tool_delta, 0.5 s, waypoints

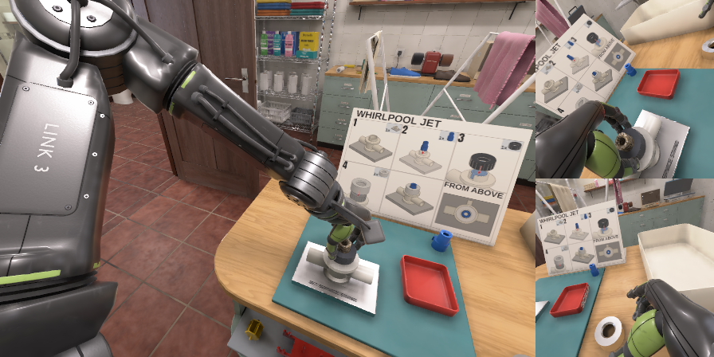R 451 404 95, -55 67 50, 67 -1 74, 71, tips 15 -12 123, 15 104 124, 6 43 75, -10 40 66, -22 39 60. L 154 381 314, 1 100 0, -85 0 -53, 42, tips 14 -16 124, 25 -73 125, 7 -74 126, -10 -43 56, -22 -42 51. Base. Camera 489, 0 56 83, 100 0 0

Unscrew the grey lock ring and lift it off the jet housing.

R500500500500500500499t500500500i500502499m500500500r500500500l500500500 L499501501500499386485t507462487i496520494m499521492r500500500l501501501 B500500500
